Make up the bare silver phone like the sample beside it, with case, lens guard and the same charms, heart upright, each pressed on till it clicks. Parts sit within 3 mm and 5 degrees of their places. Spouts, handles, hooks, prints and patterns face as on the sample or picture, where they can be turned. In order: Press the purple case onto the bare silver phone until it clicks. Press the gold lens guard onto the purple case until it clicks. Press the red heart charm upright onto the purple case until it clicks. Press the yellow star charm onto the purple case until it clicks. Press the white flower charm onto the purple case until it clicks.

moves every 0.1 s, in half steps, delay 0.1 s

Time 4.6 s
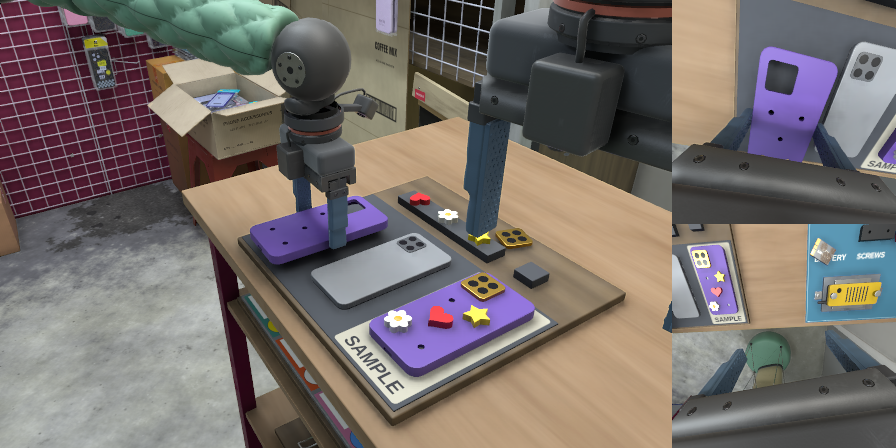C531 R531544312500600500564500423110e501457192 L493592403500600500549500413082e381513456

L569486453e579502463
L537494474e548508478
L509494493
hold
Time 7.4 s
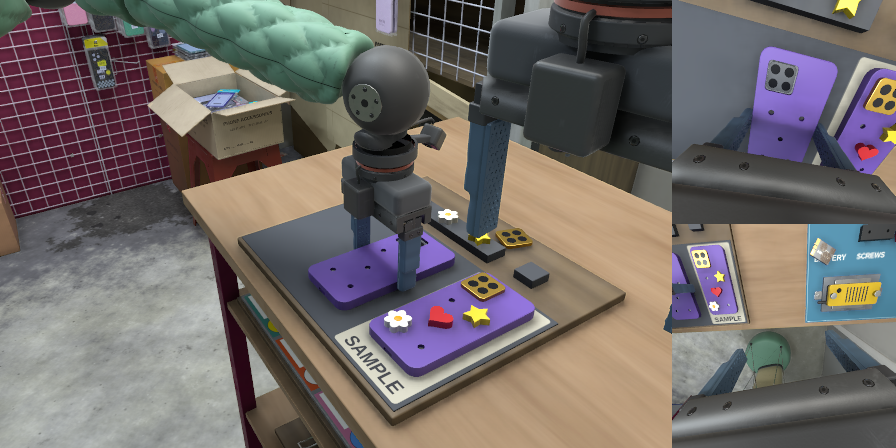C531 R531544311500600500564500424110e501457192 L511597387500600500551500414082e402514446

L496518499
L496522499
L496528499
hold
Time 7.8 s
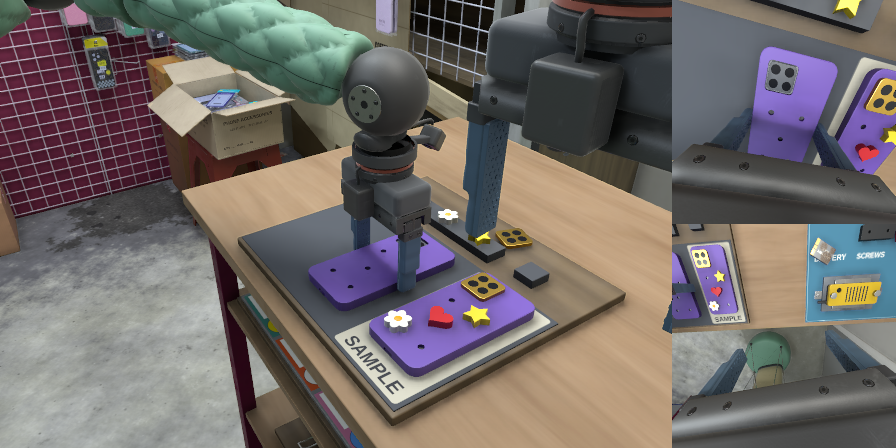C531 R531544311500600500564500424110e501457192 L511597387500600500551500414082e402514446

hold
L496514499500500500506
L496500499500500500510
L496498499500500500508
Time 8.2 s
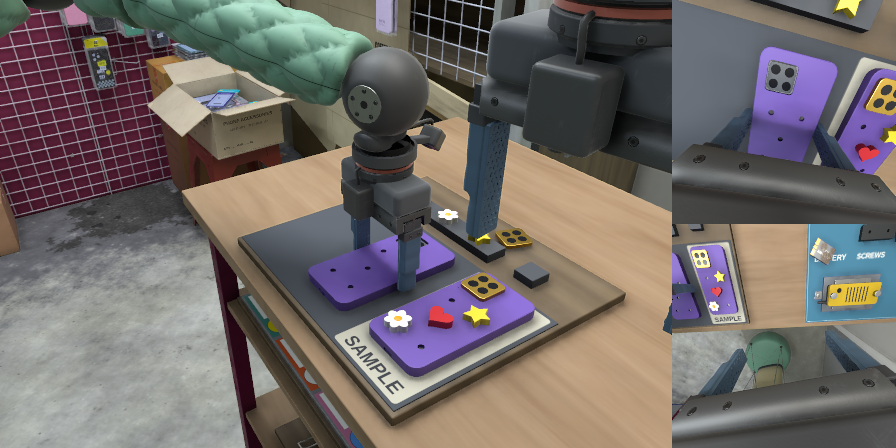C531 R531544312500600500564500424110e501457192 L511597387500600500551500414091e402515446

L496486499
L494478499
L498466500500500500460
L513460506500504500500e516494489
